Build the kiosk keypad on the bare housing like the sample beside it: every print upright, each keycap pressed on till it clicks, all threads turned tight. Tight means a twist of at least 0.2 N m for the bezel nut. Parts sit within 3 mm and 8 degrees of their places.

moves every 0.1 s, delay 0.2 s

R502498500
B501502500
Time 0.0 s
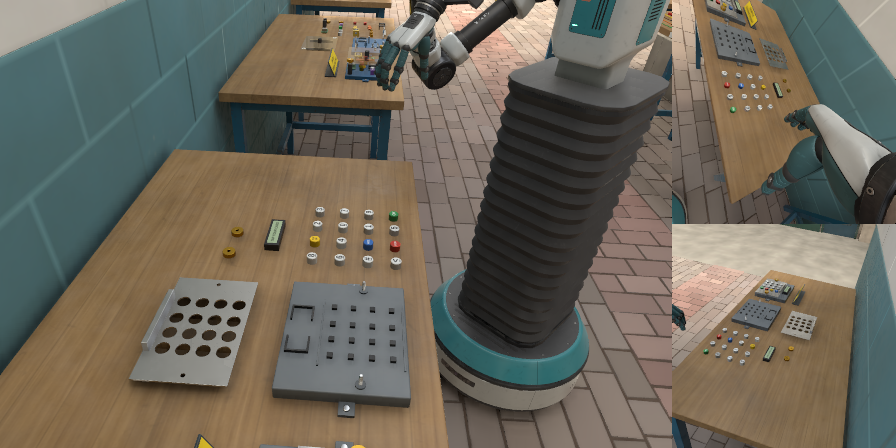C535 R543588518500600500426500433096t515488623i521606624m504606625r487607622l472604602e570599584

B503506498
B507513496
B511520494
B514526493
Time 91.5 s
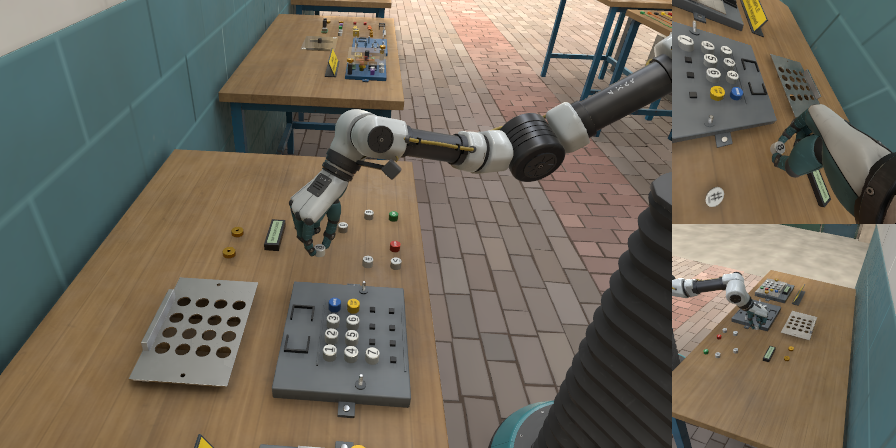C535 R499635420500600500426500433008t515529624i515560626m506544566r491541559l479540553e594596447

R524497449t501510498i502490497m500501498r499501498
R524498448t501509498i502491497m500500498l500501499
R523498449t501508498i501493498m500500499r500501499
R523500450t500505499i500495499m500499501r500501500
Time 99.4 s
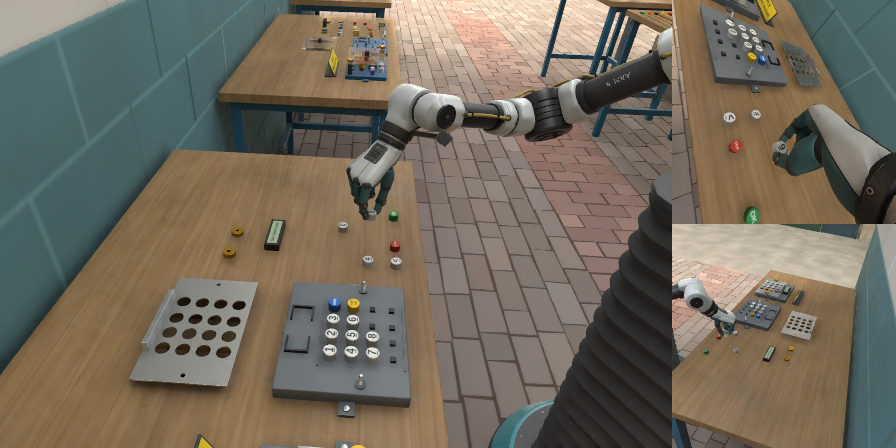C535 R522633446500600500425500433007t515531624i515562626m507544564r490541557l478541552e613600487

R498499442
R498498442r500502499
R498498443
R498499444
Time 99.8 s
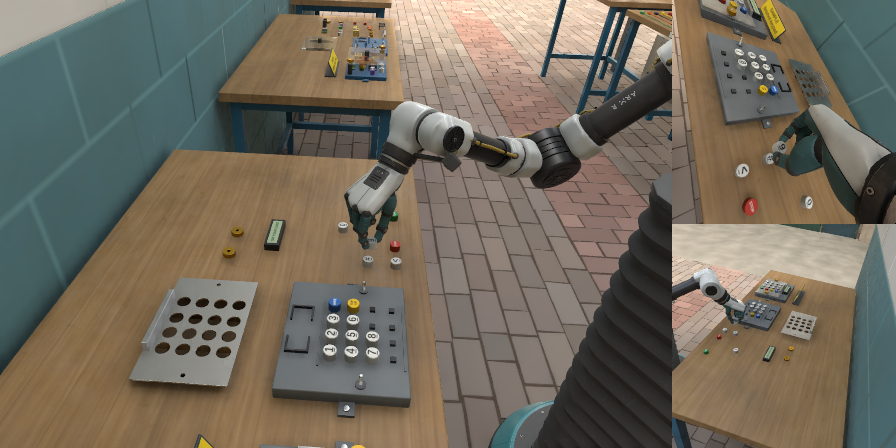C535 R521633422500600500425500433007t515531624i515562626m507545563r490542556l478542551e610610460

R498499443
R499499444
R499500450
R499501458
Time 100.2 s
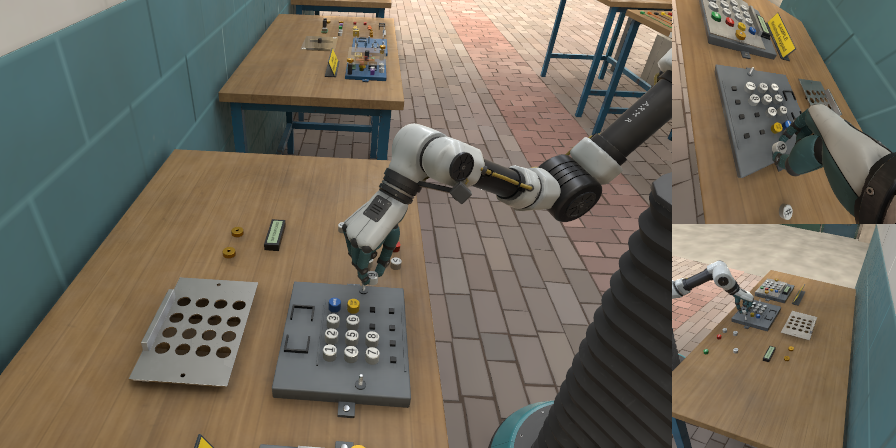C535 R520634398500600500425500433007t515531624i515562626m507545563r490543556l478542551e609610435

R500503472
R501505483
R501504492
hold
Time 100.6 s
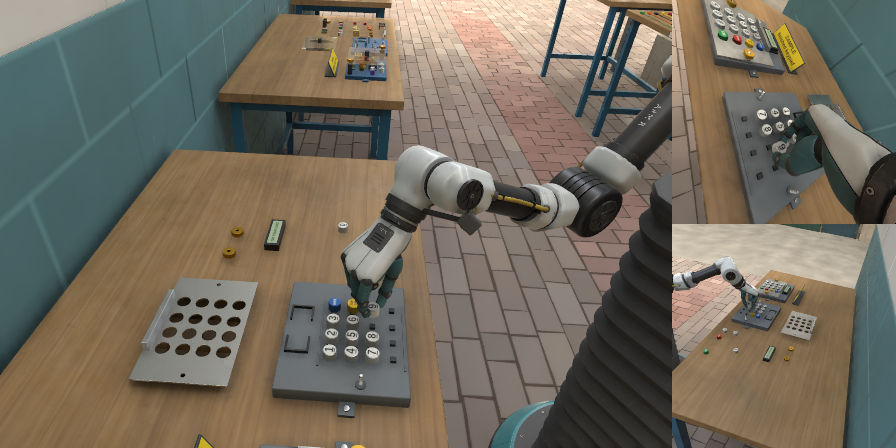C535 R520636385500600500425500433007t515531624i515562626m507545563r490543556l478542551e610607424

hold
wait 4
R502504500500503500500
R502509500500506500500
R502509499
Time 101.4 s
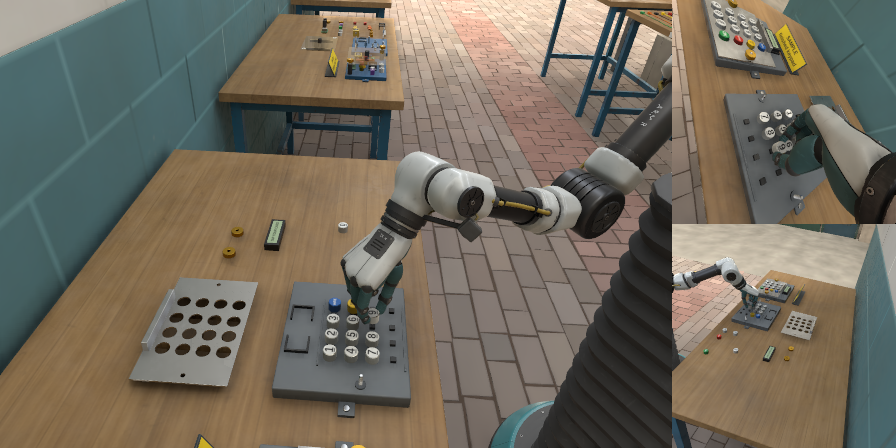C535 R520636385500600500425500434007t515531624i515562626m507545563r490543556l478542551e610608424

R501505499
R501503499
R502503499
hold
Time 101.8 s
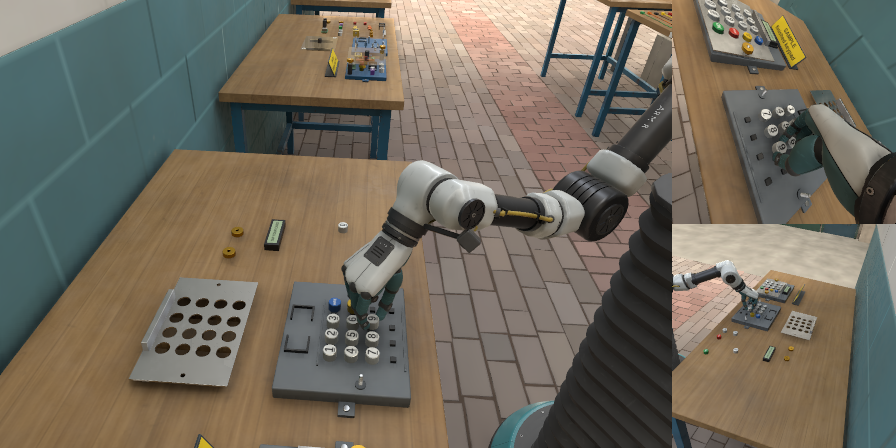C535 R520640385500600500422500437007t515531624i515562626m507545563r490543556l478542551e612608423

hold
hold
R501499500
hold
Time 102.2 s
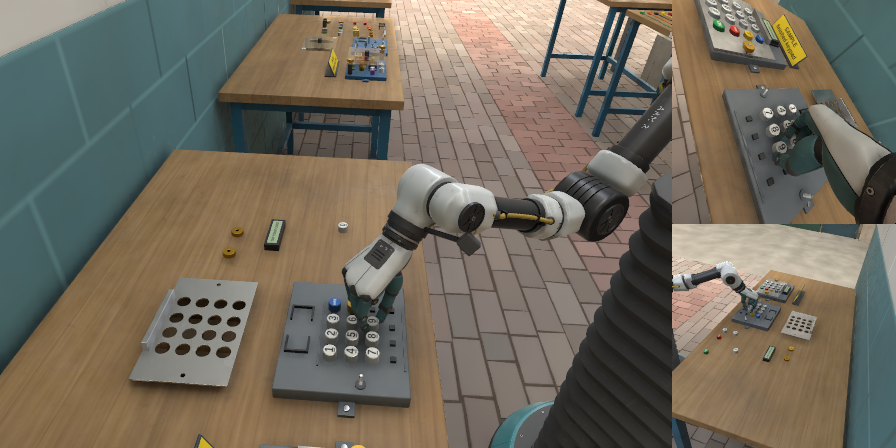C535 R520641385500600500422500437007t515531624i515562626m507545563r490543556l478542551e612609423

R501500500
hold
hold
R501499500t501508498i501492498
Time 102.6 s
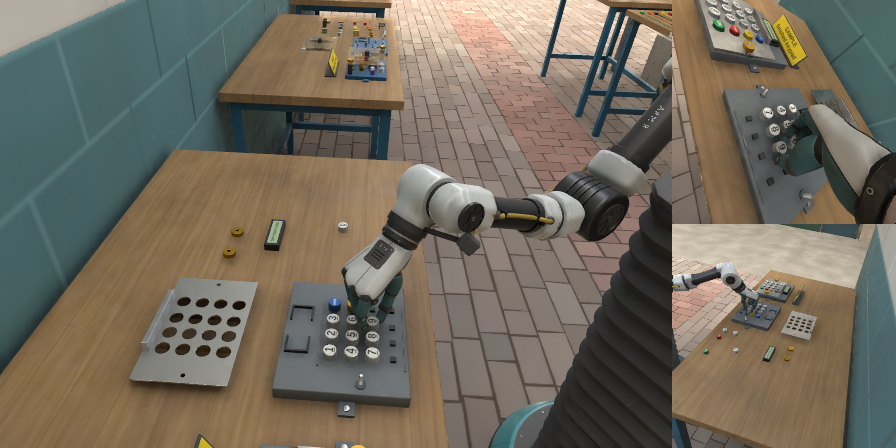C535 R520641385500600500422500437008t515531624i515562626m507545563r490543556l478542551e612609424

Rt500503499i500497499
R501498500t500499500i500501500
R501497500t500497500i500503500
R501491500t500495500i500505500
R502484503t500492500i500509500m500500502r500498504l500499501
R505481514t500495500i500506500m500499507r500499503l501498505
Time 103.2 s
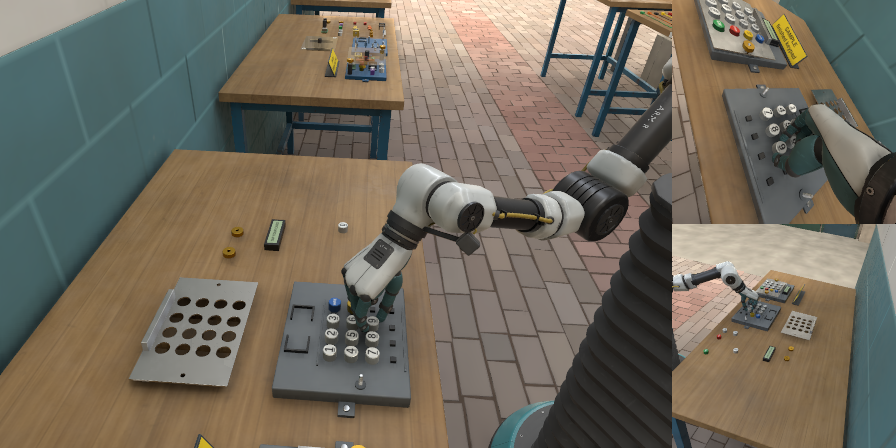C535 R520640385500600500422500437013t515528624i515565626m507545563r490543556l478542551e612608424

R509484528m499498508r500498507l500499504
R513490542m499499507r500499504l500499502
R514494550500499500500m500500505r500500504l500500502
R515497553500498500500m500500502r500500502
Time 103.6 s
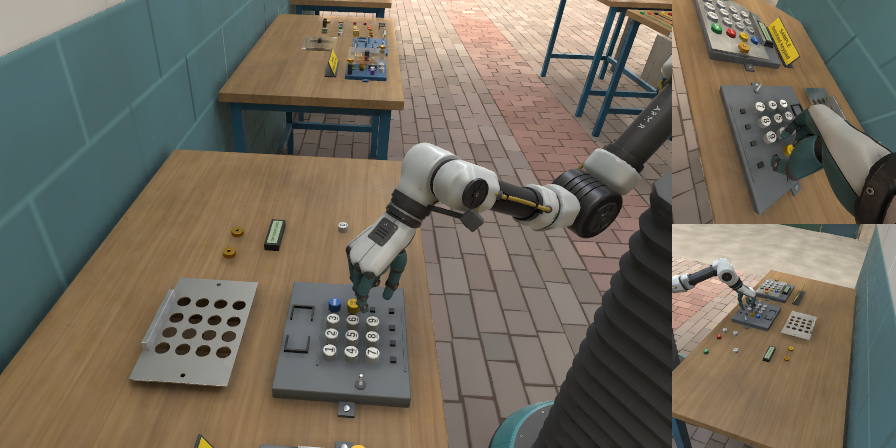C535 R523634395500600500422500437020t515523624i515571626m506543571r490541562l478540555e613611432

R515498553500498500500m500501502r500500502
R515499552500498499500r500500502l501500502
R515500552500498499500r500500502
R515502552500498500500r500499501
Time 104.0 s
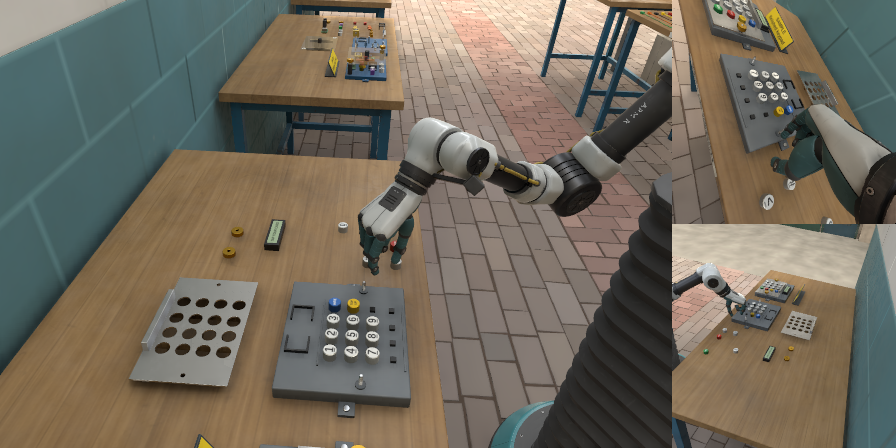C535 R528634418500600500424500435020t515522624i515572626m506544574r490541565l478540557e616614458

R515505550500498500500l500500501
R513509543
R510513533500499500500l500499501
R506515520
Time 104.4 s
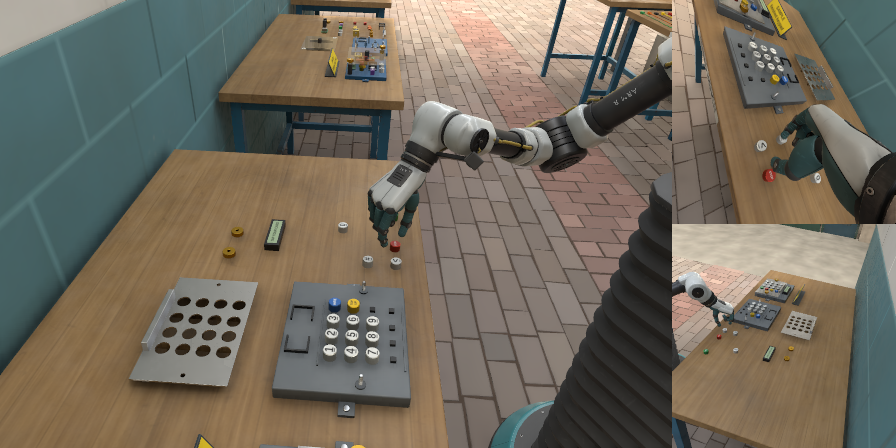C535 R533637439500600500425500433020t515523624i515572626m506544574r490540566l479540559e621605488

R503513509
R501508502
hold
hold
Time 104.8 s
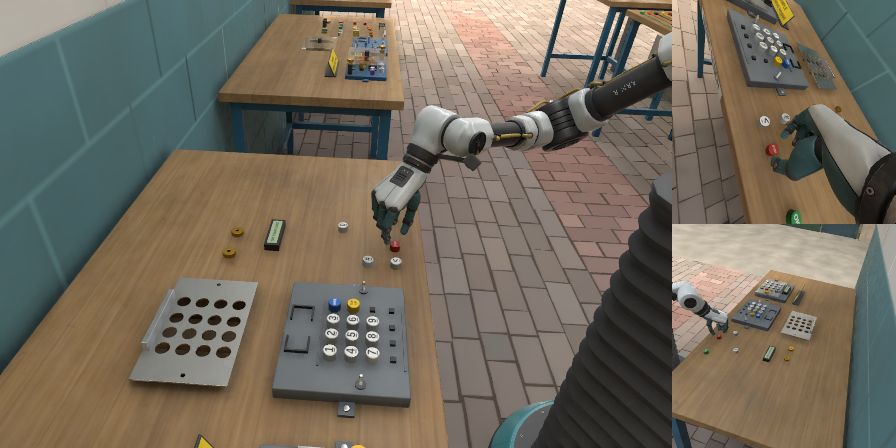C535 R535642445500600500426500433020t515522624i515572626m506544574r490540566l478539560e624602494

hold
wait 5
R501498498
hold
hold
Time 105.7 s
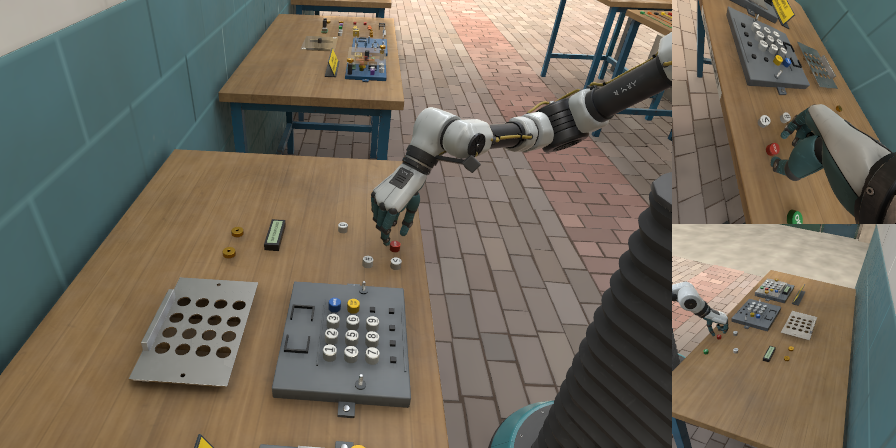C535 R535643445500600500426500433020t515522624i515572626m506544574r490540566l478539560e624602494

R500498499
hold
R500500499t500505500i499494500
R501507499
R501514499t500505500i500493500
R501512499t500504500i501493500
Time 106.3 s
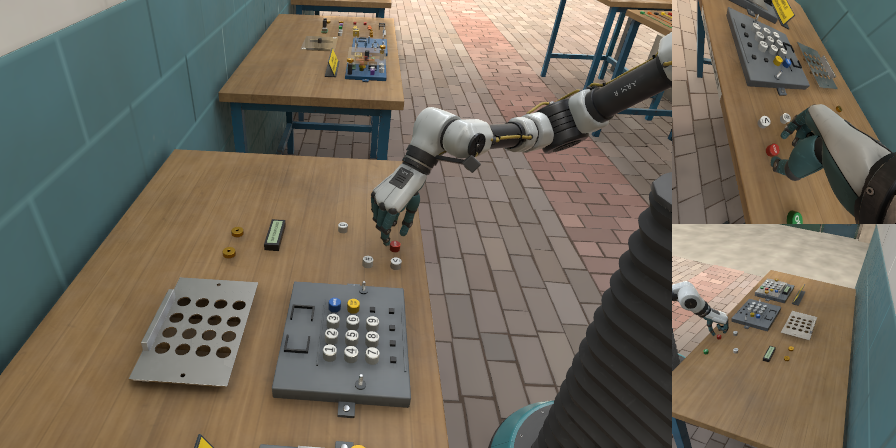C535 R534643445500600500426500433016t515525624i515569626m506544574r490540566l478539560e625603493

R500505499t500504500i501493500
Rt500504500i501493500
Rt500502499i500496498
Rt501507498i501492497m500500498r500501498l500501498
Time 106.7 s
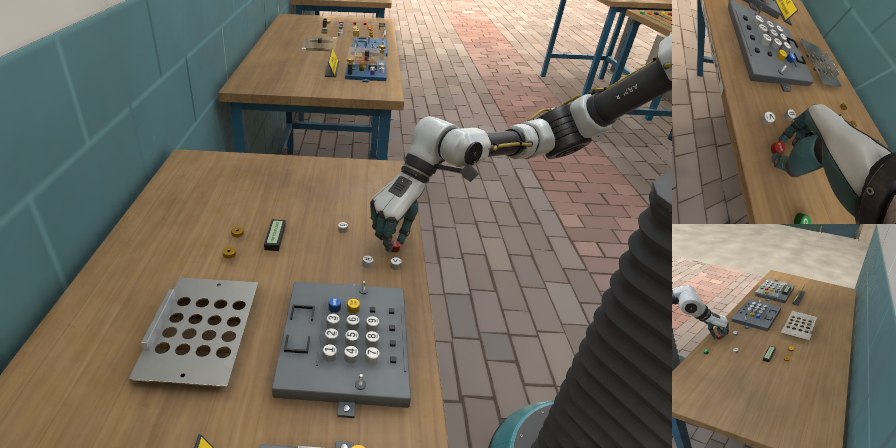C535 R534647445500600500426500433009t515529625i515562626m506544574r490540566l478539560e625605491

Rt502512497i502489496m500500497r500500497l501500497
R501499499m500500497r500500497l501501497
R501498499t501513497i502489497m500500497r500500497l501501497
R501491498t501512497m500500497r500500497
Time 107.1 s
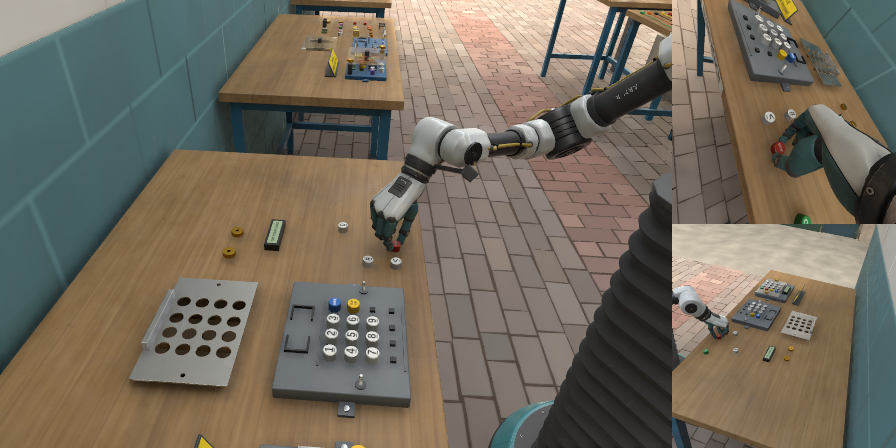C535 R534647445500600500426500433008t515529624i516560625m506544572r490540564l479539557e625605491

R500483496m500500497r500500497l500500498
R497475488i501488496m500500497r500500497l500500498
R494471478
R489474464i502488496m500500497r500501497l500501498
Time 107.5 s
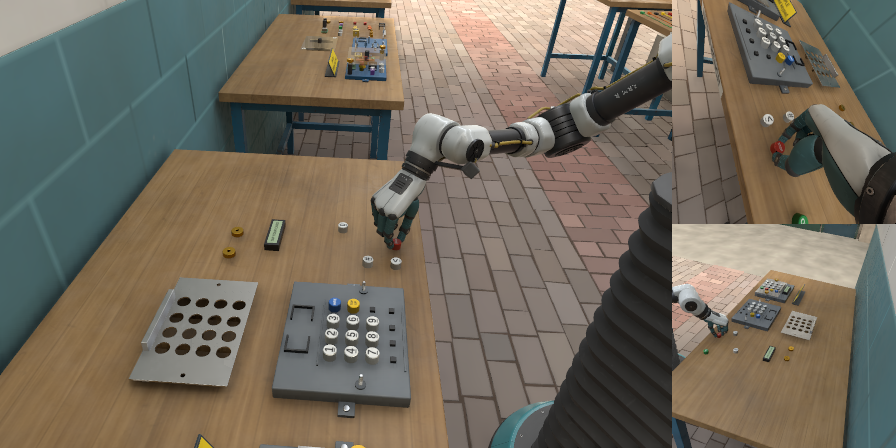C535 R534643444500600500426500433007t515530624i516561626m506544569r490540560l479540554e624604491

R486481452
R484488445m500500497l500501498
R484494444
R484497444m500501498r499501499
